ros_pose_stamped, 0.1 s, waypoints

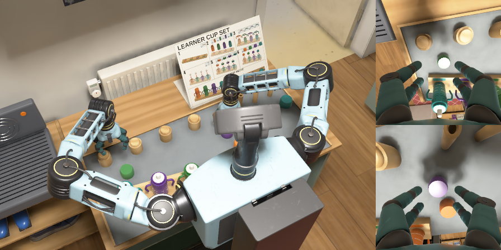R 451 -209 93, 0 0 -100, -20 -98 0, 60, tips 19 -38 131, 19 38 131, -19 38 131, -19 -38 131. L 502 260 175, 0 0 -100, -17 -99 0, 60, tips 19 38 131, 19 -39 131, -19 -38 131, -19 38 131. Base. Camera -359 343 1403, 54 -25 -81, -45 -89 -3
right_pose: {position: {x: 0.4508, y: -0.2089, z: 0.0925}, orientation: {x: -0.995, y: 0.102, z: 0.002, w: 0.001}}
right_gripper: {position: 0.0600}
right_thumb: {thumb_x: 0.0185, thumb_y: -0.0380, thumb_z: 0.1309}
right_index: {index_x: 0.0186, index_y: 0.0381, index_z: 0.1312}
right_middle: {middle_x: -0.0186, middle_y: 0.0382, middle_z: 0.1312}
right_ring: {ring_x: -0.0186, ring_y: -0.0385, ring_z: 0.1313}
left_pose: {position: {x: 0.5017, y: 0.2603, z: 0.1754}, orientation: {x: -0.996, y: 0.085, z: -0.001, w: 0.001}}
left_gripper: {position: 0.0604}
left_thumb: {thumb_x: 0.0187, thumb_y: 0.0379, thumb_z: 0.1308}
left_index: {index_x: 0.0186, index_y: -0.0387, index_z: 0.1306}
left_middle: {middle_x: -0.0186, middle_y: -0.0380, middle_z: 0.1306}
left_ring: {ring_x: -0.0186, ring_y: 0.0381, ring_z: 0.1307}
base: {forward: 0.0000, left: 0.0000, turn_left: 0.000}

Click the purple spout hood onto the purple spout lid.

right_pose: {position: {x: 0.4505, y: -0.2087, z: 0.0897}, orientation: {x: -0.996, y: 0.089, z: 0.000, w: 0.001}}
right_gripper: {position: 0.0603}
right_thumb: {thumb_x: 0.0184, thumb_y: -0.0384, thumb_z: 0.1310}
right_index: {index_x: 0.0186, index_y: 0.0381, index_z: 0.1313}
right_middle: {middle_x: -0.0186, middle_y: 0.0381, middle_z: 0.1313}
right_ring: {ring_x: -0.0186, ring_y: -0.0384, ring_z: 0.1314}
left_pose: {position: {x: 0.5017, y: 0.2606, z: 0.1750}, orientation: {x: -0.996, y: 0.085, z: 0.000, w: 0.001}}
left_thumb: {thumb_x: 0.0188, thumb_y: 0.0387, thumb_z: 0.1306}
left_index: {index_x: 0.0186, index_y: -0.0385, index_z: 0.1306}
left_middle: {middle_x: -0.0186, middle_y: -0.0377, middle_z: 0.1306}
left_ring: {ring_x: -0.0186, ring_y: 0.0382, ring_z: 0.1308}
base: {forward: 0.0000, left: 0.0001, turn_left: 0.000}
